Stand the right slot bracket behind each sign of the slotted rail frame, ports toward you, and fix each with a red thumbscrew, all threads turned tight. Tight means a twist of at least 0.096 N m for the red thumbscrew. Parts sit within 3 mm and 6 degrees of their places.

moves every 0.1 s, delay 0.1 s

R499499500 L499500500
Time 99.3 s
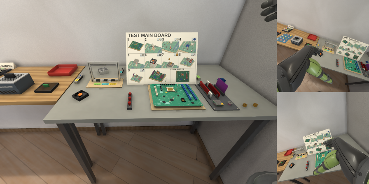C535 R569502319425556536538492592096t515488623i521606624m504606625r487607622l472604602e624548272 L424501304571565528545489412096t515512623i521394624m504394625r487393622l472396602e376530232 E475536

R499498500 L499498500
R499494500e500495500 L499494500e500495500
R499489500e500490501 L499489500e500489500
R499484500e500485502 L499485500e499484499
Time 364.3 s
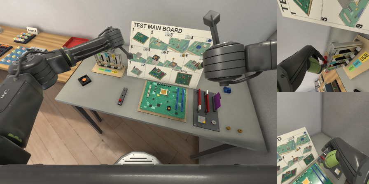C556 R562579330490582556597496523019t515523625i515570625m506544574r490540566l479539560e612521282 L456609398433570524466500406000t515463624i516441625m506456570r491460562l479461556e424567312 E500556

L499499497499519500500m500500497r500500497l500500498
L499499496500519500500t502476490i505526489m500500497l500500498
L500499496500519500500t500485494i503518493m500500497r499499497l500500498
L500499496500519500500t499486495i503518493m500500497l500499498
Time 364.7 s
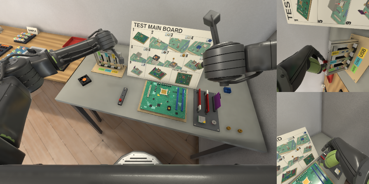C556 R562579330490582556597496523019t515523625i515570625m506544574r490540566l479539560e612521282 L456609397441570540443499418000t517462624i516441625m506456567r491460559l479460553e414567308 E500556

L499499497500519499500t499488496i503517494m500500497
L499499497499519499500t500484494i504521491m500499498r500499499l500499499
L499499497499519500500t499486495i503519493m500499498l500499499
L498499497500519500500t500484494i504520492r500498499
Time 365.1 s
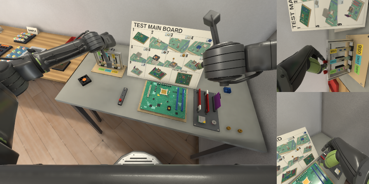C556 R562579330490582556597496523019t515523625i515570625m506544574r490540566l479539560e612521282 L456609397455571554423499437000t516463624i516440626m506456563r490459557l479459551e405566304 E500556

L498499497500519500500t500483494i504521492e487487494
L498499498500519500500t499482493i504522491
L498500498500515500500t499479492i503525489
L498499498500511500500t500476490i504528487
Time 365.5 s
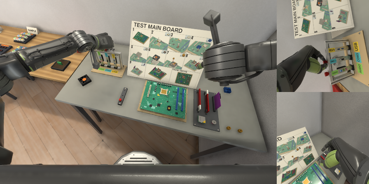C556 R562579330490583556597496523019t515523625i515570625m506544574r490540566l479539560e612521282 L456609397471571565408499460000t517463624i517440626m506455562r490457556l478458550e400561301 E500556

Lt500473488i505530485
Lt501471486i507533482
Li507534482
hold
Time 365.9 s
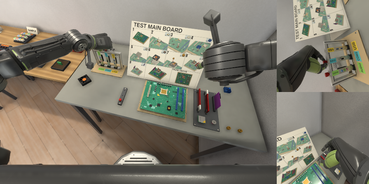C556 R562579330490582556597496523019t515523625i515570625m506544574r490540566l479539560e612521282 L456609397478571567405499469000t517462624i516440626m506455562r490457556l478458550e398559300 E500556

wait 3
L501499499
hold
hold
Lt499485495i503519493
Lt500501500i500501500
L501499499500501500500t500502500i500498500
Lt500504500i500496500
L500499499t499507500i499494499m500500502r500501502l500501501
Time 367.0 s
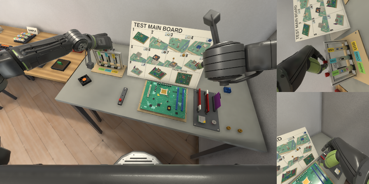C556 R562579330490582556597496523019t515523625i515570625m506544574r490540566l479539560e612521282 L456609397478571567405499470003t517464624i515439626m506455562r490457556l478458550e398559301 E500556

Lt498508500m500501507r500503503l500501503
Lt498506500i499498499m500501505r500502506l501502506
Lt499502500m500501507r500501504l500501504
Li500501500m500500505
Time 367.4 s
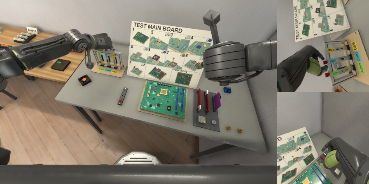C556 R562579330490583556597496523019t515523625i515570625m506544574r490540566l479539560e612521282 L456609397478571567405499470013t516472624i515433625m506456567r490460559l478460553e398559300 E500556

Lm500500505r500500502l500500502
hold
Lm500500502r500500502
Lt499500500m500500502r500500502l500500502
